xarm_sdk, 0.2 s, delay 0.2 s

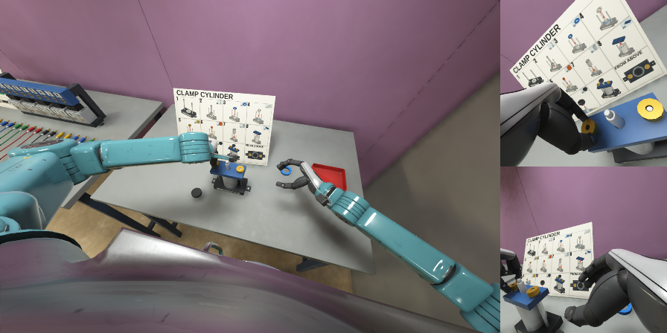R 426 -7 155, 2 87 -50, 98 9 19, 46, tips 15 16 124, 21 77 125, 4 77 125. L 428 232 146, 0 -1 -100, -93 -38 0, 11, tips 14 -28 124, 15 -64 125, 7 -44 63. Base. Head 14 54. Camera 102 18 634, 57 14 -81, 25 -97 0
right.set_servo_cartesian([425.8, -7.0, 154.6, 159.0, -57.6, 113.4])
right.set_gripper_position(408)
right.move_thumb(15.3, 16.1, 124.3)
right.move_index(21.0, 77.4, 125.3)
right.move_middle(4.2, 77.2, 124.9)
left.set_servo_cartesian([427.8, 232.1, 145.8, 180.0, -0.4, -67.9])
left.set_gripper_position(95)
left.move_thumb(13.6, -28.3, 124.2)
left.move_index(15.1, -63.9, 125.2)
left.move_middle(6.8, -44.2, 63.0)
base.move(0.0, 0.0, 0.0)
head.move(14.3, 54.3)

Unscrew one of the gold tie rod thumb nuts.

right.set_servo_cartesian([425.8, -6.8, 154.7, 159.1, -57.6, 113.5])
right.set_gripper_position(405)
right.move_thumb(15.3, 15.8, 124.4)
right.move_index(21.0, 77.7, 125.4)
right.move_middle(4.2, 76.8, 125.5)
left.set_servo_cartesian([427.9, 231.4, 145.6, 179.8, 0.0, -65.2])
left.set_gripper_position(0)
left.move_thumb(17.6, -44.3, 119.2)
left.move_index(17.1, -48.8, 120.4)
left.move_middle(6.9, -45.2, 63.0)
base.move(0.1, 0.0, 0.0)
